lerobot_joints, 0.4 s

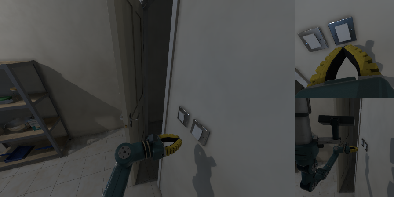R joints -60 -11 74 43 -80 -61 71, 442 342 1221, 100 1 0, 1 -100 -1, 0. Torso joints 349. Base. Camera 226 88 1578, 25 86 -45, 96 -28 0
{"j1.pos": -59.7, "j2.pos": -10.5, "j3.pos": 74.5, "j4.pos": 42.7, "j5.pos": -80.0, "j6.pos": -60.7, "j7.pos": 71.1, "grip.pos": 0, "t1.pos": 349.3, "forward.pos": 0.0, "left.pos": 0.0, "turn_left.pos": 0.0}

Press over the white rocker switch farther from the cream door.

{"j1.pos": -56.6, "j2.pos": -6.0, "j3.pos": 72.3, "j4.pos": 39.8, "j5.pos": -79.2, "j6.pos": -57.5, "j7.pos": 71.2, "grip.pos": 0, "t1.pos": 349.3, "forward.pos": 0.0, "left.pos": 0.0, "turn_left.pos": 0.0}
